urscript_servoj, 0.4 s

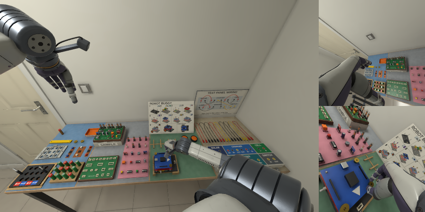R joints -19 47 -6 115 21 -53 34, 416 -360 92, 0 0 -100, 100 -9 0, 2, tips 15 35 124, 16 61 125, 6 44 71, -10 40 64, -21 39 58. L joints 107 12 -74 78 68 -96 61, 612 -8 590, 0 0 -100, -100 0 0, 96, tips 15 12 123, 21 -106 124, 4 -106 125, -13 -107 122, -28 -104 102. Torso joints 858. Base. Camera 119 -54 787, 65 -50 -57, -61 -80 0
servoj([-0.3334, 0.8126, -0.0987, 2.0028, 0.3700, -0.9247, 0.5955]) # right
rq_move(249) # right
set_thumb([0.015, 0.035, 0.124]) # right
set_index([0.016, 0.061, 0.125]) # right
set_middle([0.006, 0.044, 0.071]) # right
set_ring([-0.010, 0.040, 0.064]) # right
set_little([-0.021, 0.039, 0.058]) # right
servoj([1.8614, 0.2131, -1.2895, 1.3533, 1.1871, -1.6833, 1.0702]) # left
rq_move(0) # left
set_thumb([0.015, 0.012, 0.123]) # left
set_index([0.021, -0.106, 0.124]) # left
set_middle([0.004, -0.106, 0.125]) # left
set_ring([-0.013, -0.107, 0.122]) # left
set_little([-0.028, -0.104, 0.102]) # left
set_torso([0.858])
set_base([0.000, 0.000, 0.0000])

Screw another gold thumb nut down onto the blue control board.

servoj([-0.2378, 0.4352, -0.0483, 2.0319, -0.1254, -1.3750, 1.0064]) # right
rq_move(255) # right
set_thumb([0.016, 0.045, 0.121]) # right
set_index([0.018, 0.049, 0.121]) # right
set_middle([0.006, 0.044, 0.067]) # right
set_ring([-0.010, 0.040, 0.059]) # right
set_little([-0.020, 0.039, 0.055]) # right
servoj([1.8633, 0.2105, -1.2898, 1.3575, 1.1867, -1.6866, 1.0757]) # left
set_base([0.000, 0.000, -0.0001])
